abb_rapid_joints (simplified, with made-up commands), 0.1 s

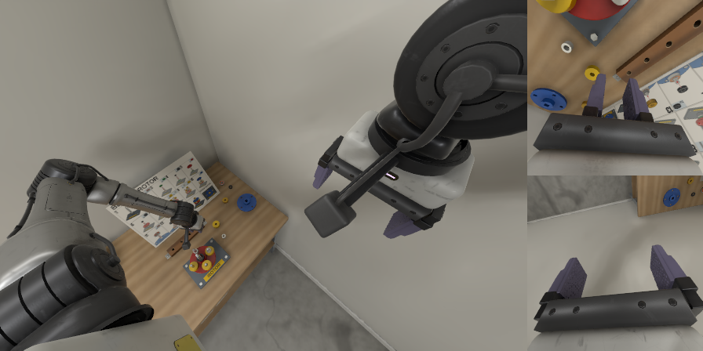R joints 133 14 -100 103 -49 83 -97, 379 27 742, 0 0 -100, 0 100 0, 94. L joints -3 76 -59 108 42 -42 85, 200 450 133, 0 0 -100, -60 80 0, 28. Torso joints 703. Base. Camera 212 47 960, 41 37 -83, 67 -74 0
T_ROB_R: MoveAbsJ [133.3,13.7,-100.1,102.7,-48.5,83.4,-97.4], v10, fine, tool0;
T_ROB_R: g_MoveTo 94.0;
T_ROB_L: MoveAbsJ [-2.8,75.6,-59.4,108.5,41.5,-42.4,85.4], v10, fine, tool0;
T_ROB_L: g_MoveTo 28.1;
Set_torso [703.2];
Set_base [0.0,0.0,0.0];

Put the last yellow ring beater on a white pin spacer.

T_ROB_L: MoveAbsJ [-2.8,75.5,-59.4,108.4,41.5,-42.8,85.5], v10, fine, tool0;
T_ROB_L: g_MoveTo 31.1;
Set_base [-0.1,0.0,0.0];
